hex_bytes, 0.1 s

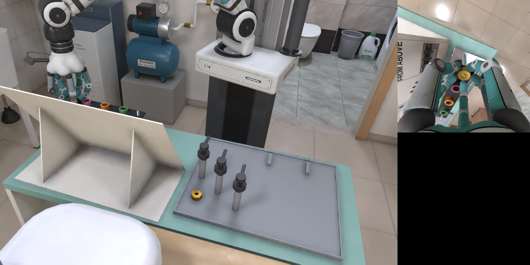R -360 507 844, 0 100 0, 74 0 67, 32, tips 0 -24 147, 22 -7 146, 14 19 147, -14 19 146, -22 -8 146. Base. Camera 634, 3 60 80, 100 -5 0

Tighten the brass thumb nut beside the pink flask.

7F58047D67FC7FF61CCC3800800800800800800800800800800800800800800800800800800
